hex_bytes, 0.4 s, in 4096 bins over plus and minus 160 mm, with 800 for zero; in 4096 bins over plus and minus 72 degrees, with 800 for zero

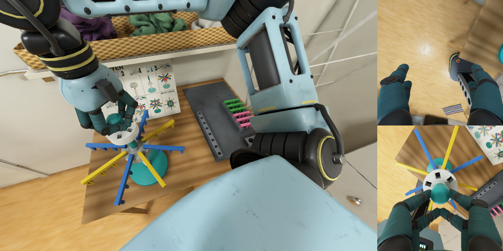R -160 235 178, 1 100 0, 48 -1 88, 24, tips 19 -20 130, 19 21 131, -19 5 125, -19 -5 125. L -483 336 -68, 0 100 0, 79 0 62, 112, tips 19 66 131, 19 -66 131, -19 -66 131, -19 66 131. Base. Head -38 54. Camera 572, 0 81 59, 100 0 0

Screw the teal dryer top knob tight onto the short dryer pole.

83B7597FB8127F1CB0E98800800800800800800800800800800800800800800800800800800000800800800800800800800800800800800800800800800800800
